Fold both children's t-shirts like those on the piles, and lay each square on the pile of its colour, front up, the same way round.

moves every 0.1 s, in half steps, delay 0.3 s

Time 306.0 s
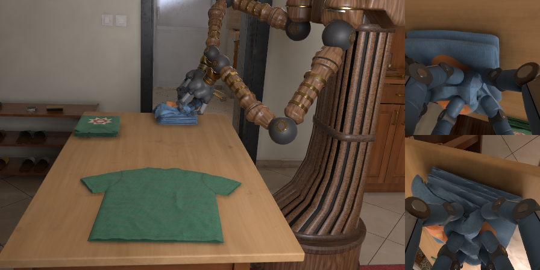C519 R491621740459583462580512441042t500469679i530500679m500531679r469500679e541494837 L494621712453583530557554438041t500530679i531500679m500470679r470500679e589615618

R515504507512502483500e506460474 L517504487494496479500
R519504508512502483500e507476489 L517504487492498481500
R517504510513502485500e506488501 L519506488491498483500e444460515
R519506510513502485500e505498510 L519504488491498485500e447456509
R521506510511502487500e506508523 L520504484491498487500m500501499e451460508
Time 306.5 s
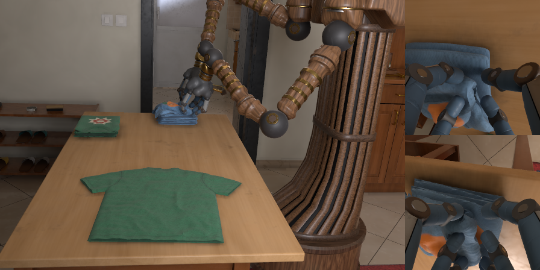C519 R494621743474592471579503439042t500469679i530500679m500531679r469501679e540480825 L498622710470592524568539438041t500530679i531500679m500469679r470500679e580609618

R521506512509502489500r501499499e509516535 L522506484493498487500e455462508
R523506514509502489500r501499499e508522541 L521506486493498487500m499501499e457464508
R523506514511500491500e508524543 L522504484493498489500m499501499e459464510
R521506514511500491500e508526545 L524506484493500489500e461464509
R521506512509502491500e508526545 L522506484493500489500e461464511
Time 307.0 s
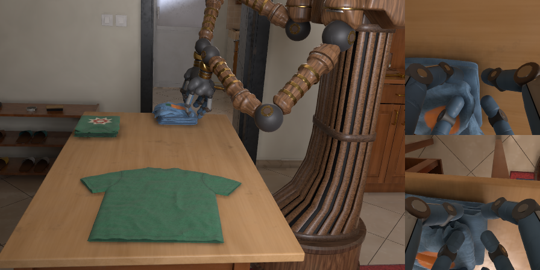C519 R499622747485597481578500437042t500469679i530500679m500531679r470500679e539478822 L504623706482597516573525437041t500530679i531500679m501469679r470500679e574602616

R517504512509502493500e510524543 L519504486493500491500e461464513
R515502509509500495500e510524541 L515502489493500491500m500500501e459464514
R512498505507500495500e510524541 L513498491495500491500e456462518
R510492503507500495500e510520541 L511492493495500493500e452456518
R510482503509500495500e514522545 L509482493495500493500e446444515
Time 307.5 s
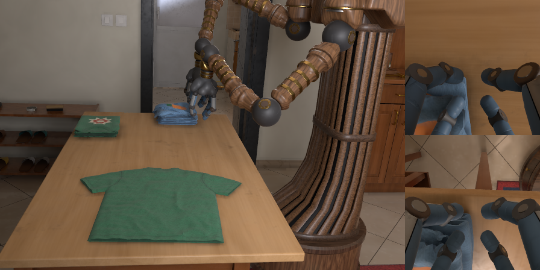C519 R504623752493599490577499437042t500469679i530500679m500531679r470500678e539482825 L509623703490599509575513436040t500530679i531500679m500470678r470500679e571596611

R508472503509500495500e517524552 L509472493495500493500e443432513
R508464503507500495500e521522556 L507464493495500493500e441424513
R508458501506500497500e523520556 L507458495496500496500e442420515
R504454498506500497500e523520554 L504454496496500496500e442416519
R504454498e524520550 L504454496496500496500e444418523
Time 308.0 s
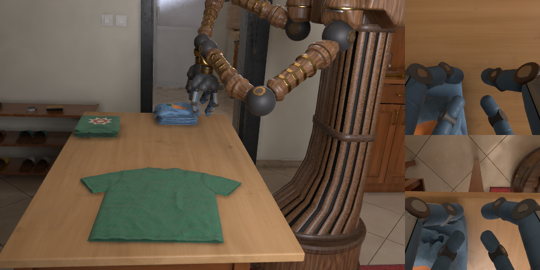C519 R506618754498600497577500437042t500469679i530500679m500531679r470500678e539486829 L512618701497600504576505435041t500530679i531500679m500470679r470500679e564584608

R502472498502500498500e520516544 L502472496e457446528
hold
L500502496
hold
L502502498
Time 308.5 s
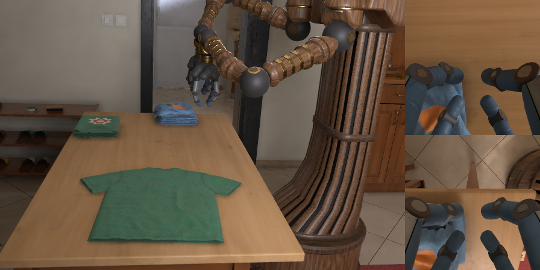C519 R507607754500600500577500437042t500469679i530500679m500531679r470500678e541488835 L513608701499600500576501435040t500530679i531500679m500470679r470500679e556567604

hold
hold
R502502498 L502502498
hold
R502502498 L500502498
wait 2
R491498483t500501500i498500499m500498499e505532531 L495500490t500503500i503500500m500497500r497500500e473476528
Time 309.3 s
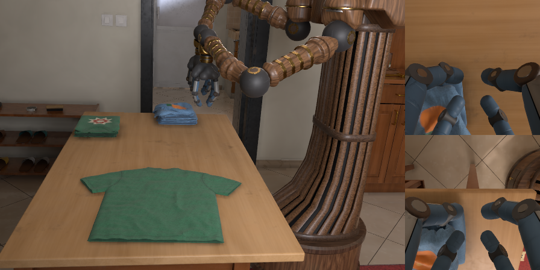C519 R507608754500600500577500437042t500469679i530500679m500531679r470500678e541488835 L513608701500600501576501435040t500530679i531500679m500470679r470500679e556567604

R481496470t500505498i492500497m500492497r506500498e496552526 L486500481e474462518
R473498461t500502500i498500500m500497500r501500501e491544513 L480500474e473450512
R470498459t500503498i496500498m500495498r504500498 L476498472e471440511
R468496457t500508497i490500495m500490495r511500495 L475498470500502500500e473442512
R468498457t500501500i499500500m500498500r502500500 L473498467e476456516
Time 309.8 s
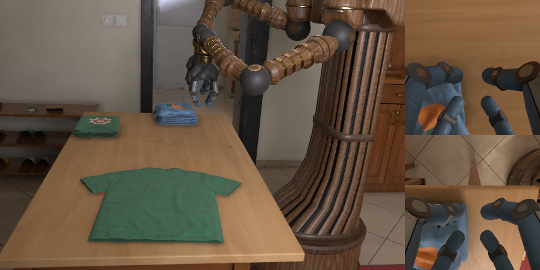C519 R505607752500600500577500437038t500471678i528500678m500528678r471500678e539493834 L511608699500600500576501435044t500532679i532500679m500468679r468500679e556564603

R468500457t500502499i495500498m500495498r505500498 L471498465
R470504457t500495503i508500504m500507504r493500504 L469496465
R470506457 L467498463
R472506459t500497502 L467498463500502500500
R475508464m500503501 L465498461
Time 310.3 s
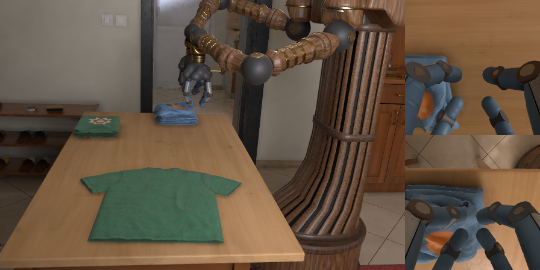C519 R496606740500600500577500437026t500475677i521500676m500521676r478500676e533497824 L503607691500600500576500435046t500533679i533500679m500467679r467500679e556554597

R477512468e494518495 L465498461
R479514470 L467498463e476476524
R482514472 L467496463500502502500
R486516479 L467496461
R489518483500502500500 L469498463
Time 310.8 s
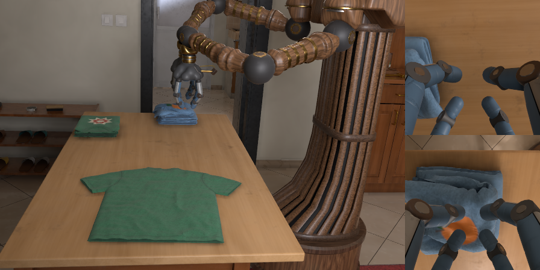C519 R488609730500600500577500437036t500472679i528500679m500527679r472500679e528502814 L493606681500600501575500434046t500533679i533500679m500467679r467500679e558552594

R491516485 L471498467498500500500
R493516487 L473498469498502500500
R497518492 L475498470
R499516494 L476498472
R500514496 L480500476
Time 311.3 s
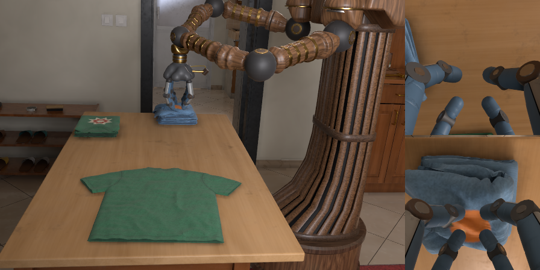C519 R484613725501600500577500436036t500472679i528500679m500528679r472500679e525506808 L484605672500600500574500433046t500533679i533500679m500467679r467500679e558549593

R500512496 L484500478
hold
R502502498 L499500494
hold
L502502498
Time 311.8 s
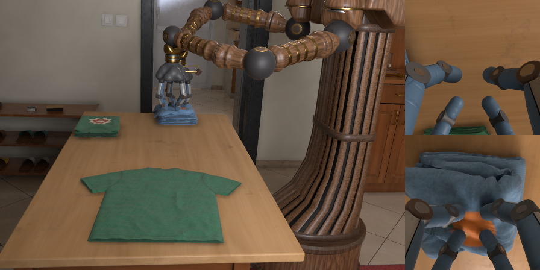C519 R483617723501600500577500436036t500472679i528500679m500528679r472500679e524509807 L477604665500600500574500433046t500533679i533500679m500467679r467500679e558548593

hold
hold
R502508498m500501500
R502516498e506508527
R502520498
R500520498
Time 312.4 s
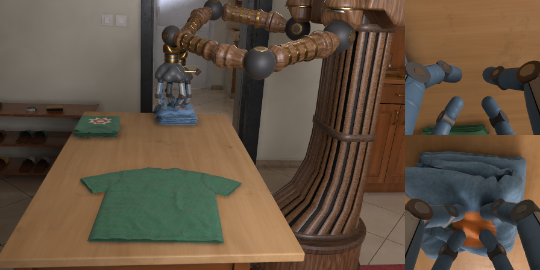C519 R483617723500600500577500436036t500472679i528500679m500528679r472500679e524510807 L477604665500600500574500433046t500533679i533500679m500467679r467500679e558548593

R502522498
R502518498t500499500
R502510498
Rr499500500
hold
